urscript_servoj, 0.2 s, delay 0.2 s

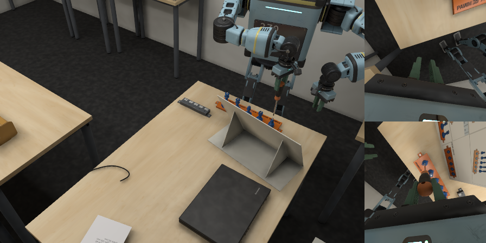R joints 102 1 -88 87 85 -91 -150, 416 80 998, 1 1 -100, 83 -55 0, 31. L joints 92 64 -105 129 -112 73 24, 328 277 865, 0 0 -100, -71 -71 1, 21. Torso joints 481. Base. Camera 1688 98 1898, -67 -27 -69, -37 93 0
servoj([1.7733, 0.0135, -1.5327, 1.5240, 1.4878, -1.5950, -2.6215]) # right
rq_move(183) # right
servoj([1.6039, 1.1182, -1.8271, 2.2450, -1.9597, 1.2728, 0.4135]) # left
rq_move(206) # left
set_torso([0.481])
set_base([0.000, 0.000, 0.0000])

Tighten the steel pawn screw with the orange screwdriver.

servoj([1.7721, 0.0052, -1.5310, 1.5078, 1.4906, -1.5952, -2.7860]) # right
rq_move(255) # right
